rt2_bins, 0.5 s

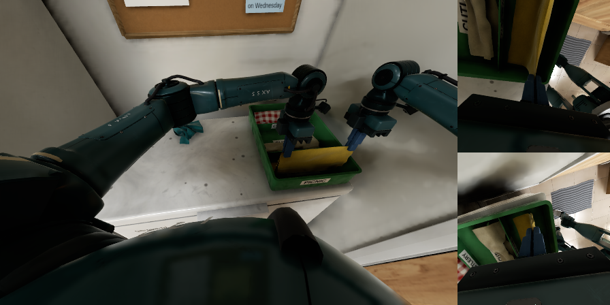R 554 -240 144, -13 -6 -99, -91 -40 14, 2. L 466 -47 141, -14 -7 -99, -90 -41 15, 2. Base. Camera 103 24 512, 62 20 -75, 31 -95 0

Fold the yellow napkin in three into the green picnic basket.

0 108 118 104 123 139 128 243 107 118 104 124 138 128 243 128 128 128
